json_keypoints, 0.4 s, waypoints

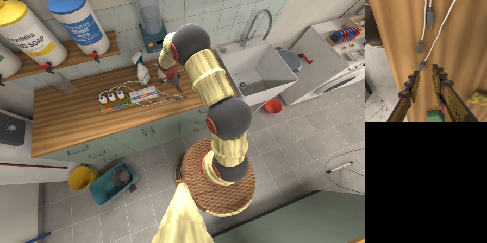R 618 80 103, -2 -29 -96, 99 12 -6, 26. Camera 35 183 977, 35 -8 -93, -20 -98 0
{"arm": {"points": [620.5, 115.4, 218.1, 595.0, 77.6, 104.7, 640.4, 83.0, 102.0]}}

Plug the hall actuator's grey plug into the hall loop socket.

{"arm": {"points": [624.6, 65.6, 184.2, 596.8, 55.7, 65.6, 639.8, 39.9, 65.7]}}
